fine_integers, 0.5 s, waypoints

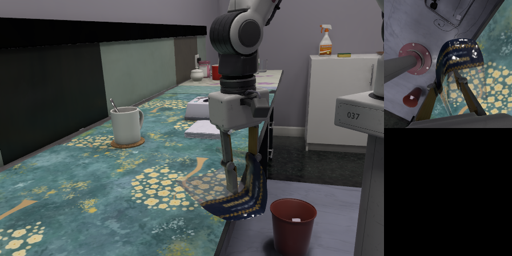R 528 -7 21, -5 0 -100, 100 -1 -5, 34. Camera 868 456 300, -43 -85 -28, -88 46 -4
52818,-728,2081,-22101,-21852,492,3394

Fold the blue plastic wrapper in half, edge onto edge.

53537,-697,1881,-22104,-21845,503,2390
